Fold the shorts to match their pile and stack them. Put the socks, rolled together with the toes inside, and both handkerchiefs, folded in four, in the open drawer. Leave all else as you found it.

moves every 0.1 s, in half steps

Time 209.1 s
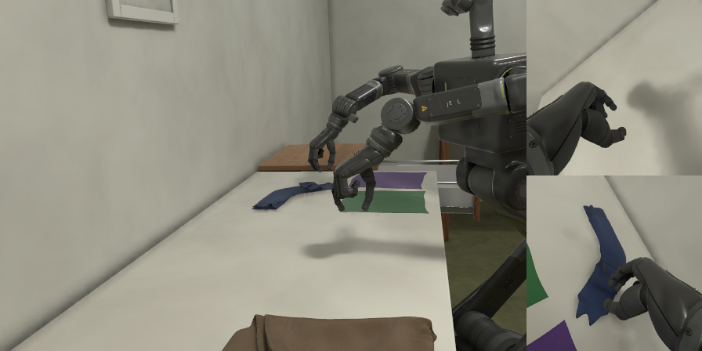C512 R548594697503600502404504472022t515528624i524566625m506565625r490540566l479539559e623525756 L545581528500600499599500484022t516479624i515427625m506457574r490460566l479461559e638519490

R523512505
R508504501499500504500
hold
hold
hold
hold
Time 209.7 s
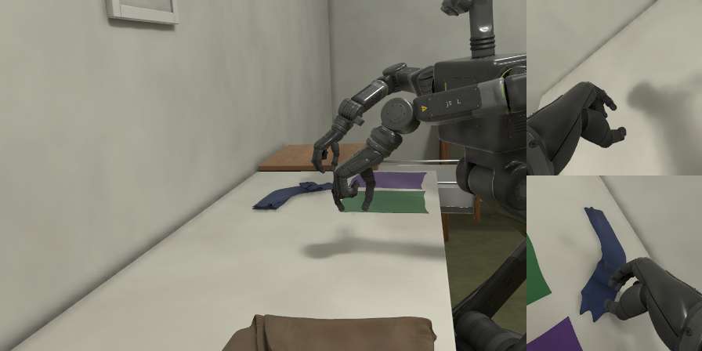C512 R550595698500600500404500472022t515528624i524566625m506565625r490540566l479539559e627523757 L545581528500600499599500485022t516479624i515427625m506457574r490460566l479461559e638519490

R504508500
R510518499500500498500
R510524497
R508522497
R506524499
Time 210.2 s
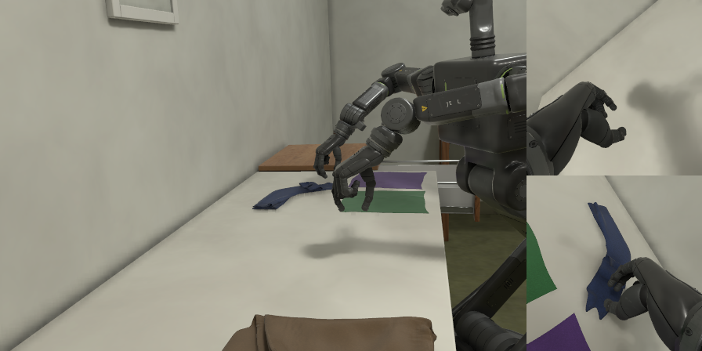C512 R552601697500600500404500472022t515528624i524566625m506565625r490540566l479539559e626524757 L545581528500600499599500485022t516479624i515427625m506457574r490460566l479461559e638519490

R502524500
R500524498
R500522498
R500514500
hold
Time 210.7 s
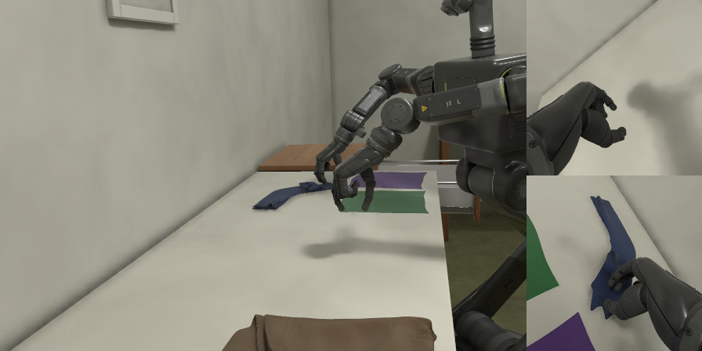C512 R551606697501600500404501472022t515528624i524566625m506565625r490540566l479539559e624525756 L545581528500600499599500485022t516479624i515427625m506457574r490460566l479461559e638519490

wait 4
R500498498
hold
hold
hold
R500500500
R500502500
R500504500
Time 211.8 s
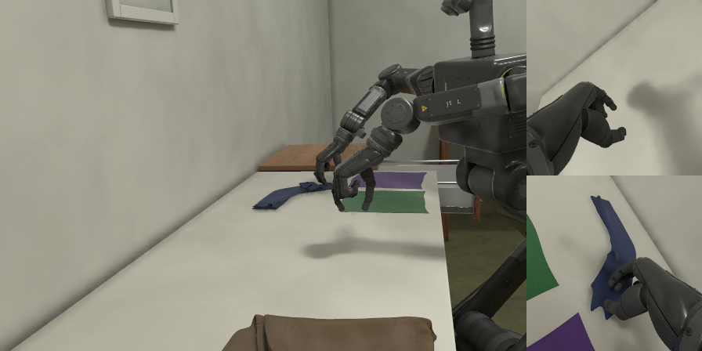C512 R551607697500600500404500472022t515528624i524566625m506565625r490540566l479539559e624525756 L545581528500600499599500485022t516479624i515427625m506457574r490460566l479461559e638519490

R500504500
R500504500
R502504498
R502504498
R500504500
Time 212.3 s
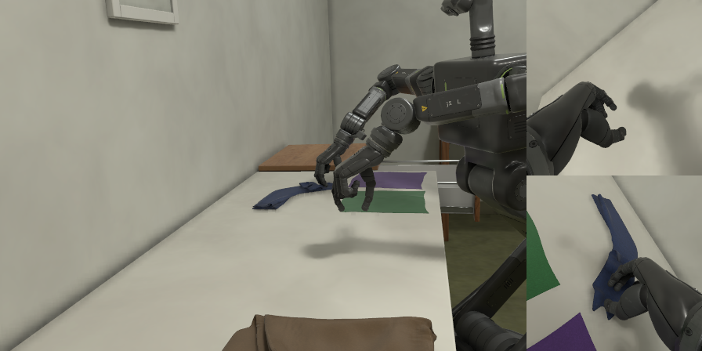C512 R551608697500600500404500472022t515528624i524566625m506565625r490540566l479539559e623525756 L545581528500600499599500485022t516479624i515427625m506457574r490460566l479461559e638519490

R500506500
R500506500
hold
Ri500500501m500501501
Rm500502501
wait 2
Rt500505500i500495500m500496500
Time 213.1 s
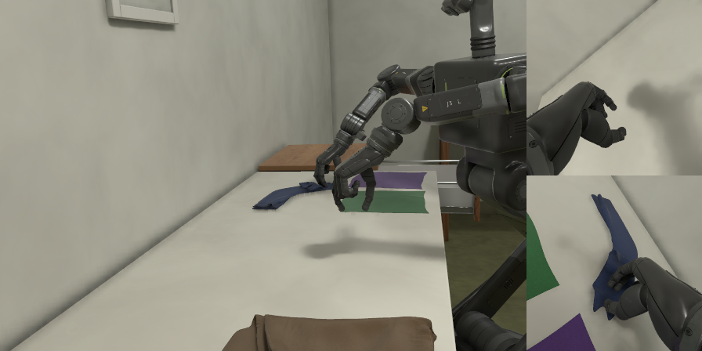C512 R551608697500600500404500472021t515528624i523564625m506565625r490540566l479539559e623526756 L545581528500600499599500485022t516479624i515427625m506457574r490460566l479461559e638519490

R500504500
R498504500i500495500m500495500
R496504499t500504500i500495500m500496500
R496504499t500504500i500495500m500496500
R496504499t500504500i500495500m500496500
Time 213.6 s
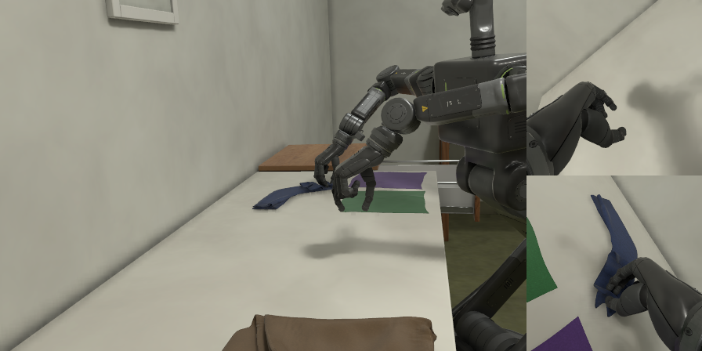C512 R550608696500600500404500472007t515535624i523556625m506557625r490540566l479539559e622526756 L545581528500600499599500485022t516479624i515427625m506457574r490460566l479461559e638519490

R496504500t500505500i500495500m500496500
R496504500t500505500i500495500m500496500
R498504500t500505500i500495500m500496501
Rt500506499i500495499m500496500
R500504500t500503499i500495499m500495500
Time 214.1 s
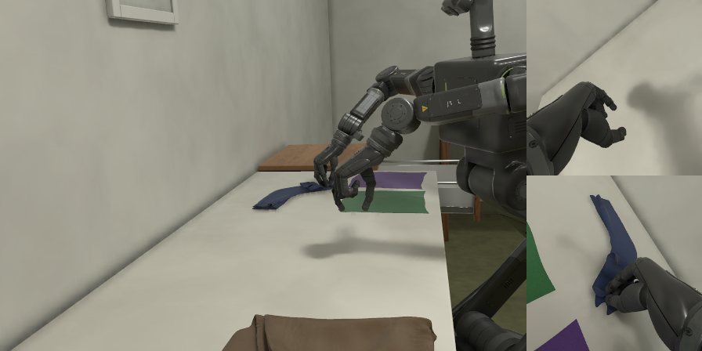C512 R549608696500600500404500472000t515537625i524551626m506553626r490540566l479539559e621526756 L545581528500600499599500485022t516479624i515427625m506457574r490460566l479461559e638519490

Rm500494500
Rt500506498i499498499m500499499
Rt501519494i497493497m499494496r500500499l500500499
Rt503532486i495487494m499489492r500500497l500500497
Rt505540480i494482491m498484490
Rr500500497
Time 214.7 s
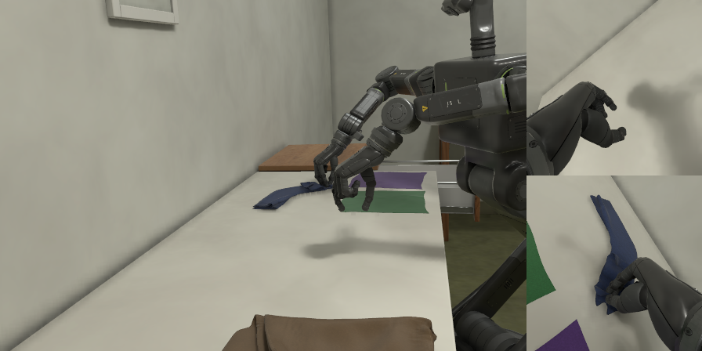C512 R549608696500600500404500472000t515538625i523551626m508551625r490540563l479539557e621526756 L545581528500600499599500485022t516479624i515427625m506457574r490460566l479461559e638519490

Ri497480491r500500497l501501498
Ri494481491l501501498
Rr500500497l501501498
Rr500500497l500500498
R500496500500500498500l500500498
R498492500501500494500r500501497l500500498
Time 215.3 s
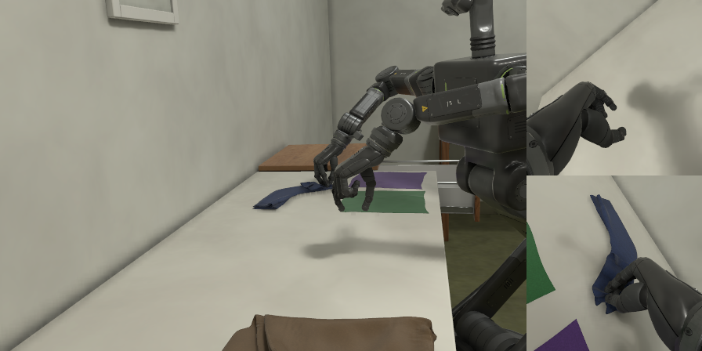C512 R549608696501600500404501472000t516538625i525550626m507551625r490540559l479540553e621526756 L545581528500600499599500485022t516479624i515427625m506457574r490460566l479461559e638519490

R494488499505502489500l500501498
R492482497504502485500
R492478497504500483500r500501499
R492478497506500481500l500501499
R487480496505500479500r499501499
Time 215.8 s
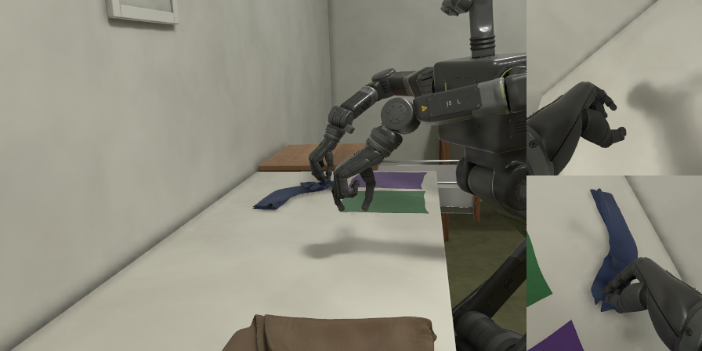C512 R547603696516599504405516473000t516538625i525550626m507551625r490542556l478542551e616528755 L545581528500600499599500485022t516479624i515427625m506457574r490460566l479461559e638519490

R485480494507500479500r499501499
R483482494507500479500
R483486494505500479500r500501500
R483488494506500481500
R485492496506500483500
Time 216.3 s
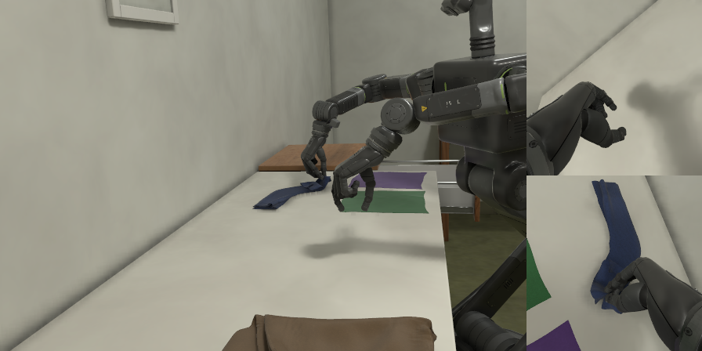C512 R544600695532594509410534474000t516538625i525550626m507550625r490543556l478542551e606531751 L544581528500600499599500485022t516479624i515427625m506457574r490460566l479461559e638519490

R490494497504500487500
hold
R500496498
R502498500
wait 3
R504500500
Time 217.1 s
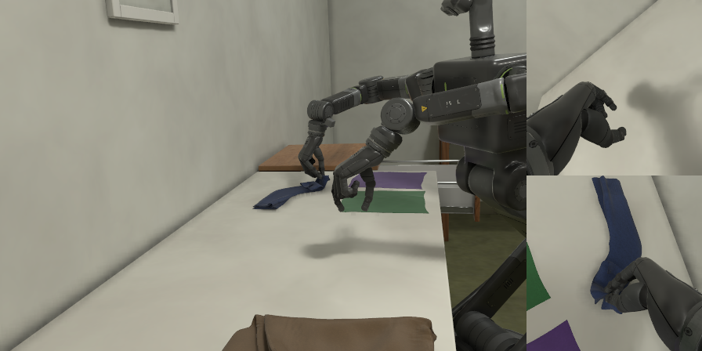C512 R542599695538592511412539475000t516538625i525550626m507550625r490543556l478542551e602533749 L544581528500600499599500485022t516479624i515427625m506457574r490460566l479461559e638519490

hold
hold
hold
R494494499501500494500
R488492498502500488500
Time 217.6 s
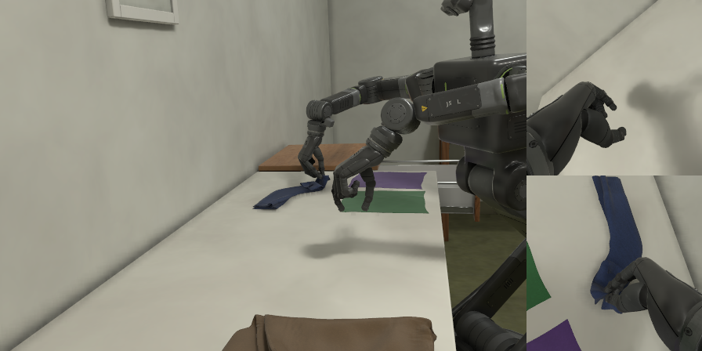C512 R542599695539591511412541475000t516538625i525550626m507550625r490543556l478542551e601533749 L545581528500600499599500485022t516479624i515427625m506457574r490460566l479461559e638519490

R483492494504498485500
R481494492506498483500
R477494493506500481500
R477496493505500479500
R477498493506500481500
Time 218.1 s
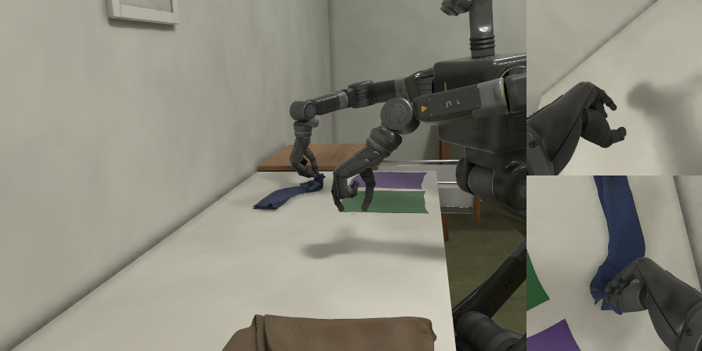C512 R537598693555582516421557477000t516538625i525550626m507550625r490543556l478542551e590535742 L544581528500600499599500485022t516479624i515427625m506457574r490460566l479461559e638519490

R477500493506500483500
R479504493506500485500
R481506492504500485500
R481510494502500488500
R483512494503500490500
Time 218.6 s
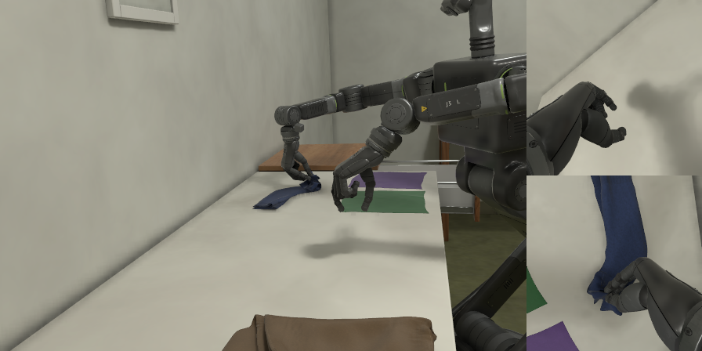C512 R531600691566573519430568479000t516538625i525550626m507550625r490543556l478542551e581538733 L544581528500600499599500485022t516479624i515427625m506457574r490460566l479461559e638519490

R485512496503500492500
R489510495503498494500
R494506497501500496500
hold
R502498502500500500500
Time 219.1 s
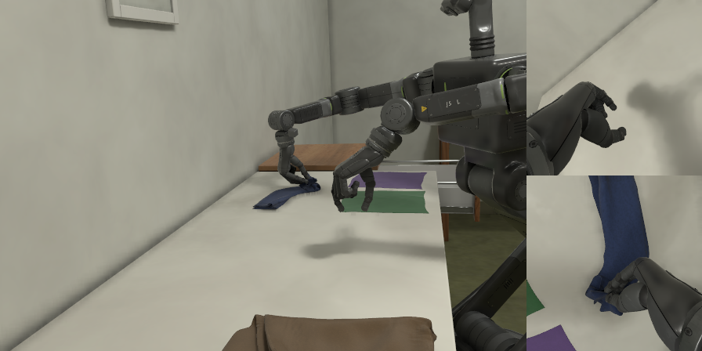C512 R529602690569570520433572480000t516538625i525550626m507550625r490543556l478542551e576540729 L544581528500600499599500485022t516479624i515427625m506457574r490460566l479461559e638519489

hold
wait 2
Rt502528487i496489495m498491494r500499502l500499501
Rt500507496i499505500m499504499r500499504l501499503
Rt499493499i499512500m499513501r500497507l501498507
Rt499489500i500514501m500514502r500498508l500498505
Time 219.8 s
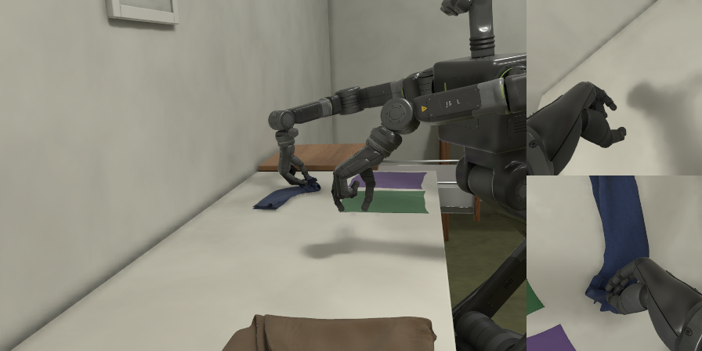C512 R529602691569570520433572480004t515538623i524557626m506558624r490541561l479540555e577540729 L544581528500600499599500485022t516479624i515427625m506457574r490460566l479461559e638519489

Rt499486501i499512499m500512501l500499502
Rt500493500i500505499m500504500r500500502l500500502
Rt500499500i500500499r500500501
Ri500499500m500499500
Rl500500501
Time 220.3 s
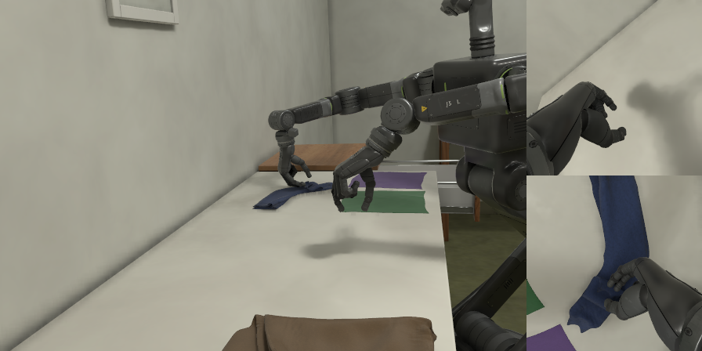C512 R529602691569570520433572480021t515529624i524565625m506565625r490540566l478540558e577540729 L544581528500600499599500485022t516479624i515427625m506457574r490460566l479461559e638519489

hold
Rl501500501
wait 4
R488484498500500502500
R477472495499500506500e487482490
R475464495499500510500e491478495
R486464498498500512500e505488507
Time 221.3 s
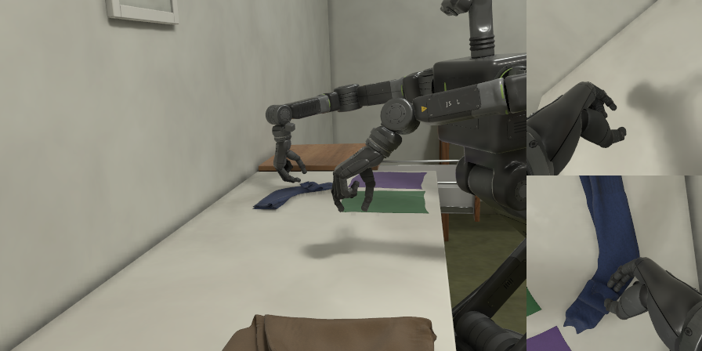C512 R524597690565573520430568480020t515529624i524565625m506565625r490540566l479540559e575537728 L544582528500600499599500485022t516479624i515427625m506457574r490460566l479461559e638519489

R500462502495500521500e524486529
R517462506492500529500e547484551
R527466509490500533500
R533472510488500536500
R533484510489500538500
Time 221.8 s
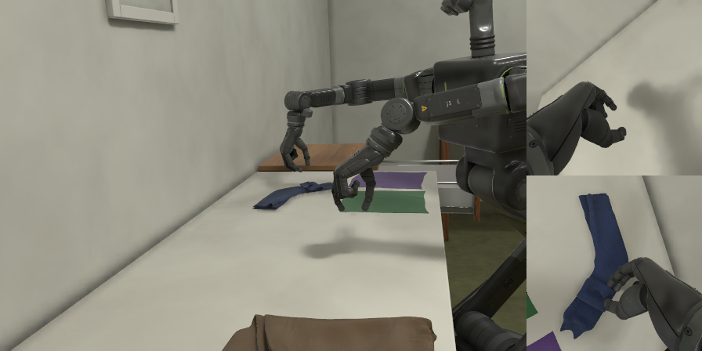C512 R528590691545588514416548475020t515529624i524565625m506565625r490540566l479540559e587533740 L545581528500600499599500485022t516479624i515427625m506457574r490460566l479461559e638519490

R531492508489500538500
R531500508490500535500
R533504508490502533500
R533510508490500531500
R531512508490500530500
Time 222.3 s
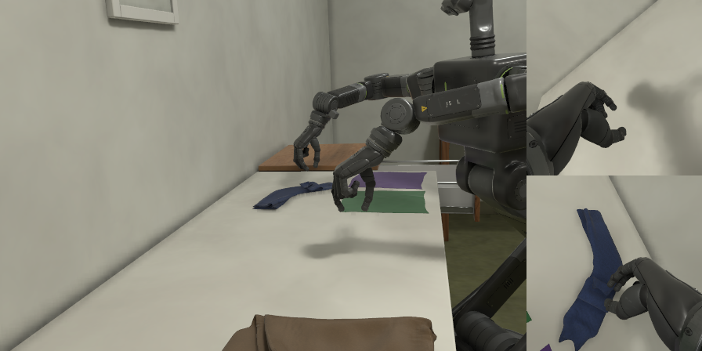C512 R535591693512599504405513472020t515529624i524565625m506565625r490540566l479540559e607530752 L544581528500600499599500484022t516479624i515427625m506457574r490460566l479461559e638519490

R527516507491500525500
R523516505495500521500
R514510502496500513500
hold
R500500500500500500500
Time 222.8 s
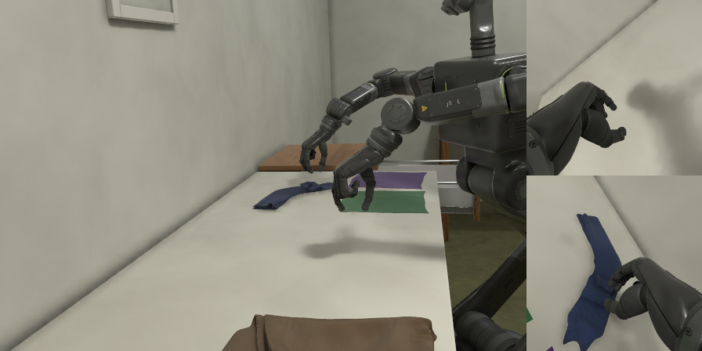C512 R539594694499600500404499472020t515529624i524565625m506565625r490540566l479540559e617527755 L545581528500600499599500485022t516479624i515427625m506457574r490460566l479461559e638519490

hold
R502498502t500501500i500499500m500499500
R519498504t501504499
R535502508t500501500
R542508511t501504499i500498499m500498499
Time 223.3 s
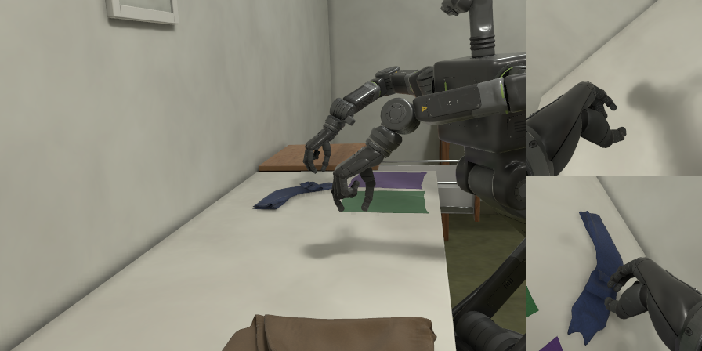C512 R543595695500600500404500472017t515532624i524564625m506564625r490540566l479540559e620526756 L544581528500600499599500485022t516479624i515427625m506457574r490460566l479461559e638519490

R540512511t500498500i500501500m500501500
R535516510i500500501m500500501
R529520508t500498501i500501501m500500501
R525526507500500498500
R523528505
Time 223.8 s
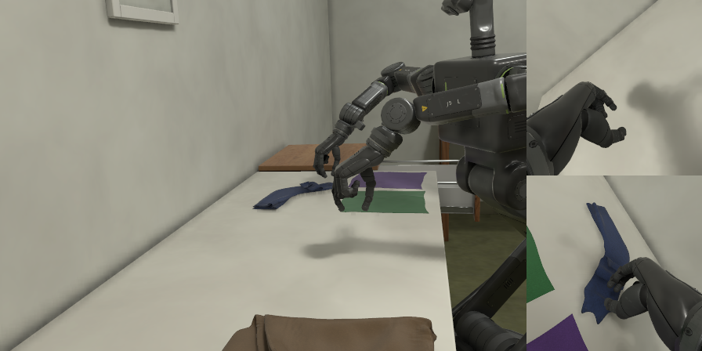C512 R551600698500600500404500472018t515530624i524564626m506563626r490540566l479540559e626523757 L545581528500600499599500485022t516479624i515427625m506457574r490460566l479461559e638519490

R514518502
hold
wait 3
R498498500
hold
R498498498
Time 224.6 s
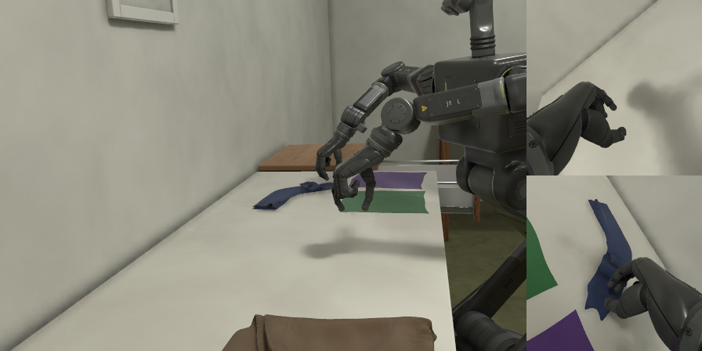C512 R552602698501600500404501472018t515531625i524564626m506563626r490540566l479540559e626523757 L545581528500600499599500485022t516479624i515427625m506457574r490460566l479461559e638519490

hold
hold
hold
R504504501
R506508501
R508512501
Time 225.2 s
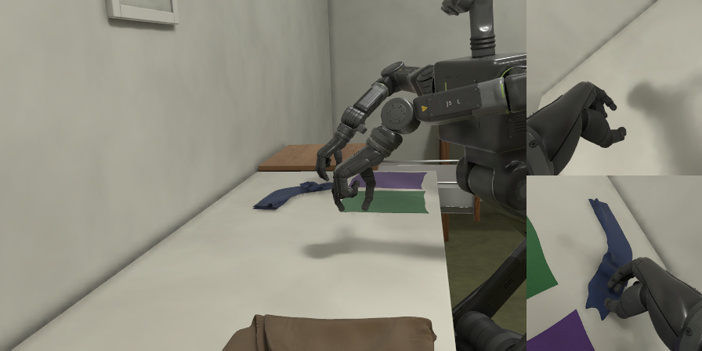C512 R552603698500600500404500472018t515531625i524564626m506563626r490540566l479540559e626523757 L545581528500600499599500485022t516479624i515427625m506457574r490460566l479461559e638519490

R508512501
R506512501
R506510501500500502500
R504506500
hold
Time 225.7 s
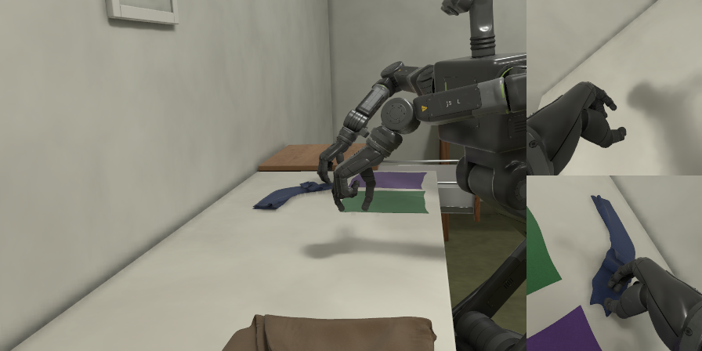C512 R554606699500600500404500472018t515531625i524564626m506563626r490540566l479540559e626523757 L545581528500600499599500485022t516479624i515427625m506457574r490460566l479461559e638519490

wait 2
R500500500
R500502500
R502504500
R502504500
R500504498
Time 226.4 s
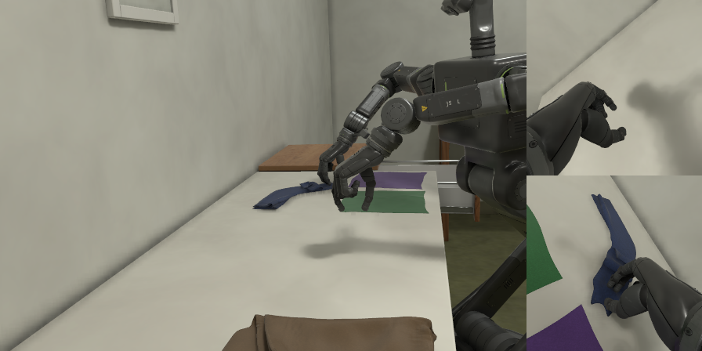C512 R554607699500600500404500472018t515531625i524564626m506563626r490540566l479540559e626523757 L545581528500600499599500485022t516479624i515427625m506457574r490460566l479461559e638519490

R500504498
R500504500
R500504500
R500504500
R502504500
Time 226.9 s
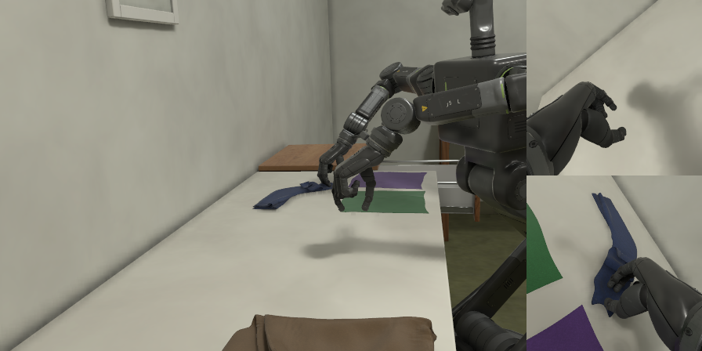C512 R554608698499600500404499472017t515531625i524563625m506563625r490540566l479540559e625523757 L545581528500600499599500485022t516479624i515427625m506457574r490460566l479461559e638519490

R502506500m500501500
hold
hold
Rt500503500i500497500m500498500
R500504500t500505500i500495500m500496500
R498504498t500506500m500496500
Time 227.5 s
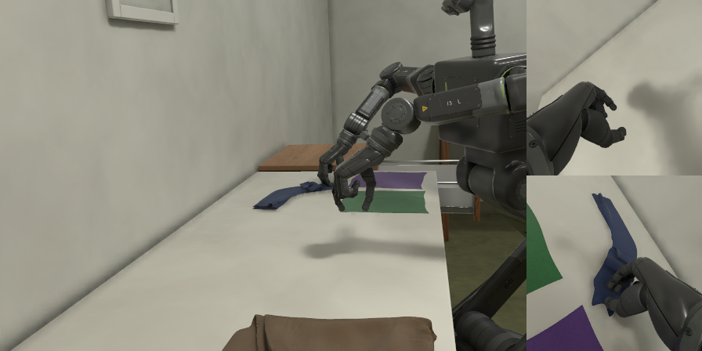C512 R554608698499600500404499472012t515533625i523560625m506560625r490540566l479540559e625523757 L545581528500600499599500485022t516479624i515427625m506457574r490460566l479461559e638519490

R496504499t500505500i500495500m500496500
R496504499t500505500i500495500m500496500
R496504499t500505500i500495500m500496500
R496504499t500505500i500495500m500496500
Rt500505500i500495500m500496500
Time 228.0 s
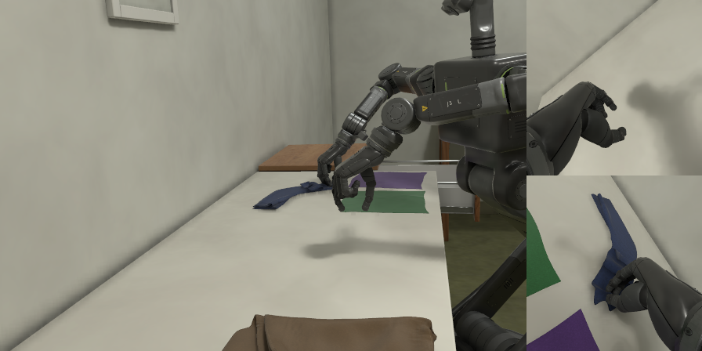C512 R552608698499600500404499472000t515539625i523553625m506555625r490540566l479540559e624524756 L545581528500600499599500485022t516479624i515427625m506457574r490460566l479461559e638519490

Rt500507499i500495499m500496500
R500504502t500507499i500494499m500495500
Rt500502499m500494500
R500504502m500496500
Rt502517494i497493497m499493496r500501499l500500499
Rt504531487i496488495m499489493r500500497l500500497
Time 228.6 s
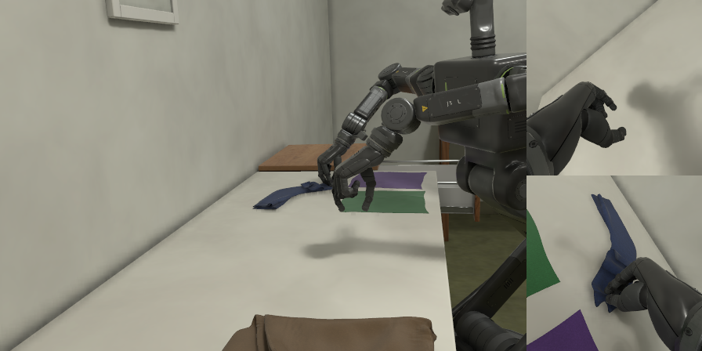C512 R552608698499600500404499472000t514538626i524549625m506551626r490540566l479540559e624524756 L545581528500600499599500485022t516479624i515427625m506457574r490460566l479461559e638519490

Rt505541480i494484492m498484489
Rr500500497
R500502500t505540481r500500497l501500498
Rt505539480l501501498
R498498500r500500497l501501498
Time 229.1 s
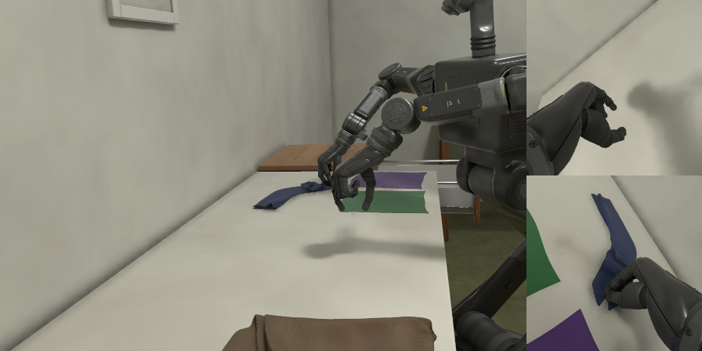C512 R552608698499600500404500472000t515542625i525548625m507553626r490540561l479540555e624524756 L545581528500600499599500485022t516479624i515427625m506457574r490460566l479461559e638519490

R496494499501500496500i493484492r500500497l500500498
R492490497503500490500m497481489l500500498
R487486496504500487500r500501497l500500498
R487482496504500487500l500501498
R487480496504500485500
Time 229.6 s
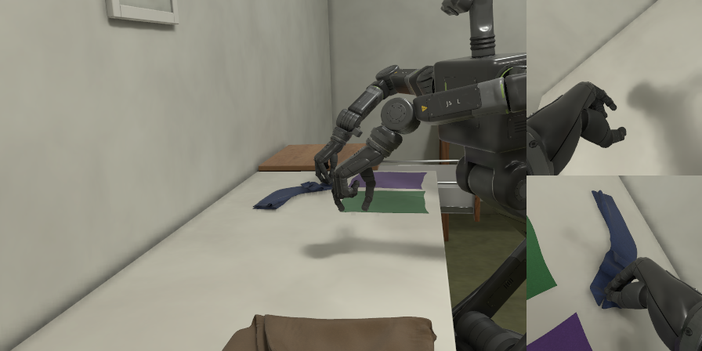C512 R550606697508600503404508472000t515542625i525548625m507553626r490541557l479541552e621526756 L545581528500600499599500485022t516479624i515427625m506457574r490460566l479461559e638519490

R485480494504500483500r499501499
R483480492504500481500l500501499
R481480492505500479500r499502499
R479478493507500477500t505538480
R477480493507500477500
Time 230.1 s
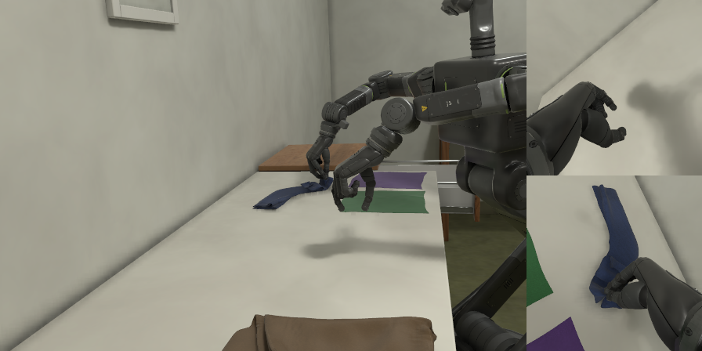C512 R547601696523597507407524473000t515542625i525548625m507553626r490542556l478542551e611530753 L545581528500600499599500485022t516479624i515427625m506457574r490460566l479461559e638519490

R475484491507500477500
R473488491507500477500
R471492492507500479500
R471496492507500479500
R469498490505500479500
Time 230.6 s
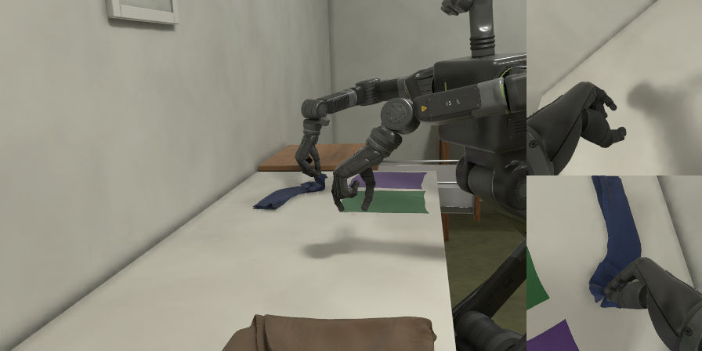C512 R540598694545589513415546475000t515542625i525548625m507552626r490543556l478542551e597535746 L544581528500600499599500485022t516479624i515427625m506457574r490460566l479461559e638519490

R467498490506500481500
R469500490506500481500
R470500490506500481500
R473500491506500485500
R473502491505500489500
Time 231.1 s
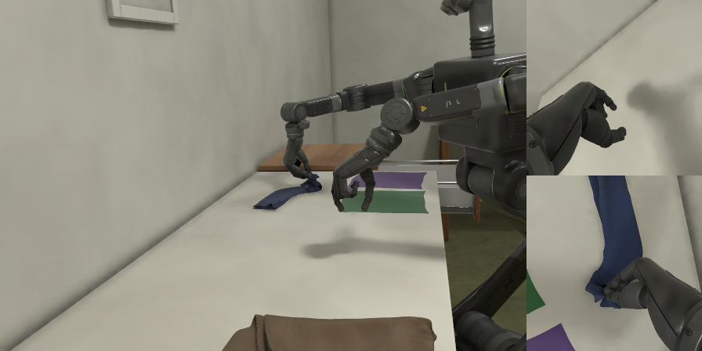C512 R531598692559579517424562478000t515542625i525548625m507552626r490543556l478542551e584538736 L544582528500600499599500485022t516479624i515427625m506457574r490460566l479461559e638519490

R475504491503500492500
R477506493503498492500
R479508495503500492500
R479510493503500492500
R481512494503500494500
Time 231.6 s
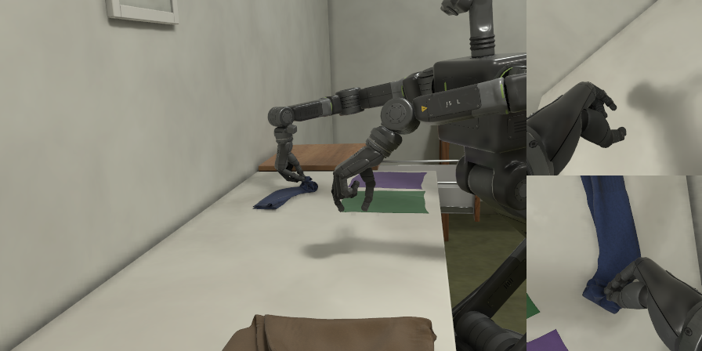C512 R525600690566573519430568479000t515542625i525548625m507552626r490543556l478542551e576541728 L544581528500600499599500485022t516479624i515427625m506457574r490460566l479461559e638519490

R483512494501500494500
R487510496501500494500
R489508495501500496500
R494504497502500498500
hold
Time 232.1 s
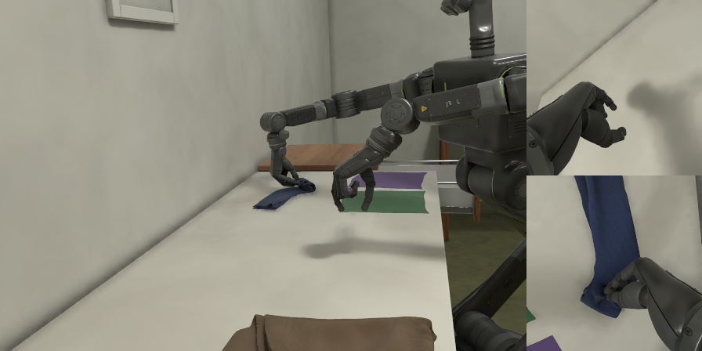C512 R522603688569569520433572481000t515542625i525548625m507552626r490543556l478542551e572542722 L544581528500600499599500485022t516479624i515427625m506457574r490460566l479461559e638519490

hold
hold
hold
hold
R502498502
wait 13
Li500499500
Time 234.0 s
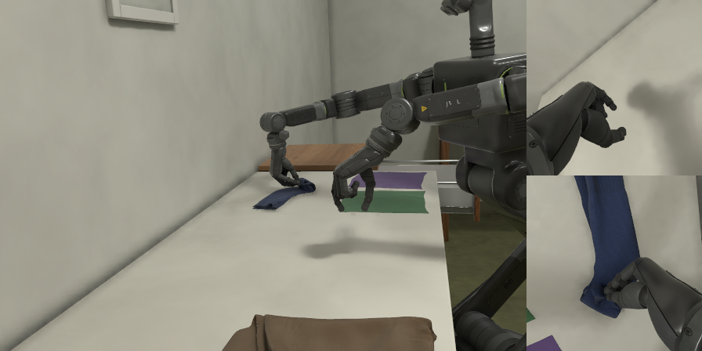C512 R522603689569569520433572480000t515542625i525548625m507552626r490543556l478542551e572542722 L544581528500600499599500485022t516479624i515427625m506457574r490460566l479461559e638519490

Lt517492500i500491501m500502506r500500502
Lt542472491i501466496m498486535r499499521l500501507
Lt551452475i507446485m497440551r496469550l496490532
Lt535438460i509445475m498396525r492416543l487454544
Lt503440456i509462476m500407498r493398510l479424524
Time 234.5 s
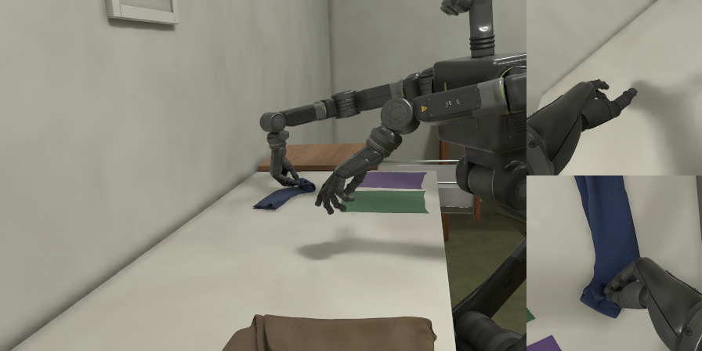C512 R522603689569569520433572480000t515542625i525548625m507552626r490543556l478542551e572542722 L544582528500600499599500485035t573425595i522369609m503381624r485409622l471439601e638519490

Lt485460471i506482485m501448480r496424482l483431499
Lt489484488i503492492l494461485
Lt491495499m500492492r500492492l500484487
Lt496498500r500497497l501492492
hold
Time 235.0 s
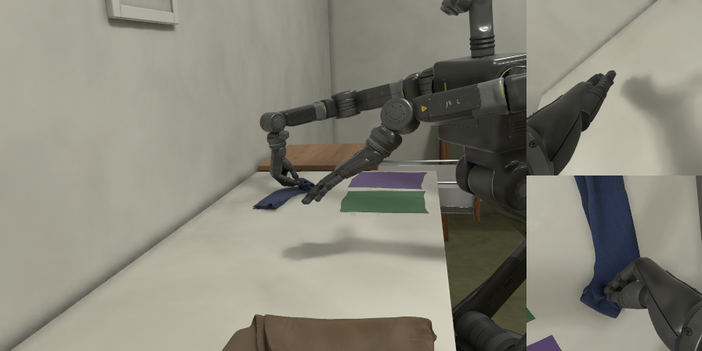C512 R522603689569569520433572480000t515542625i525548625m507552626r490543556l478542551e572542722 L544581528500600499599500485030t556396575i526356597m504347603r482355598l460379586e638519490

Ll500498498
Lt501500500
Lt501500500
hold
Lt498499500
Lt501500500
Lt499500500
hold
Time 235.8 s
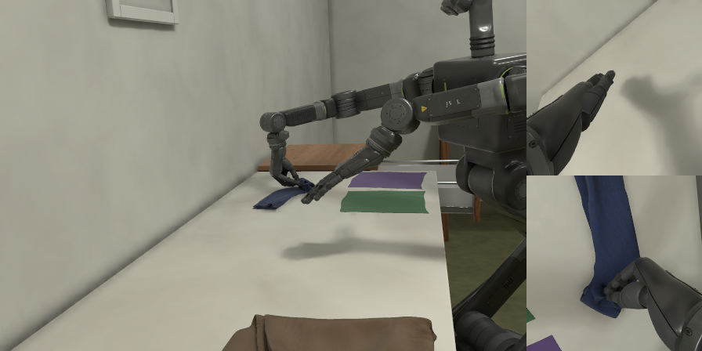C512 R522603689569569520433572480000t515542625i525548625m507552626r490543556l478542551e572542722 L544581528500600499599500485030t556396574i526356597m504347602r482355597l460377585e638519490

hold
hold
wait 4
L507498523500504502500
L512500547501510506500
L514502563501514508500
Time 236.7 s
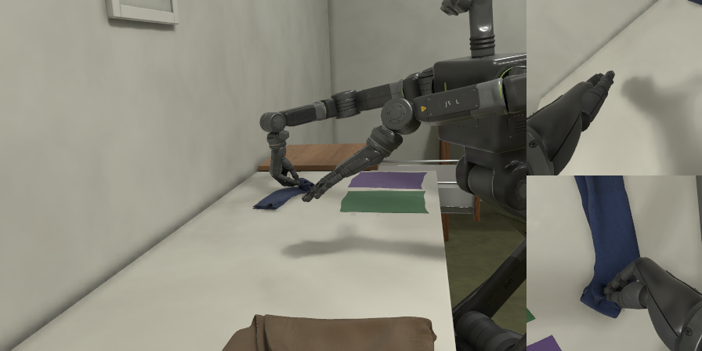C512 R522603689569569520433572481000t515542625i525548625m507552626r490543556l478542551e572542722 L545582531499600499598501482030t555396574i526356597m504347602r482355597l460377585e638519490

L514502567503514508500
L515502571503514508500
L515504573503516508500
L514506577503516508500e475502509
L514506583503516510500e467502514
